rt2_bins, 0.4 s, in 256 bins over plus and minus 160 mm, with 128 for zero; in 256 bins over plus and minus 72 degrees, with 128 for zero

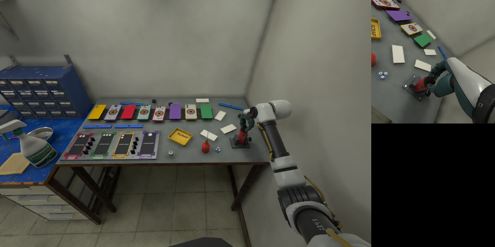R 568 -436 126, 4 0 -100, 100 1 4, 16, tips 15 31 124, 23 61 125, 6 62 125, -9 40 58, -21 40 53. Base. Head -13 42. Camera 84 -24 682, 71 -16 -69, -22 -98 0

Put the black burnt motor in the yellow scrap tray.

0 128 128 138 128 128 128 252 128 128 128 128 128 128 128 127 127 127 129 128 128 128 128 128 128 128 128 128
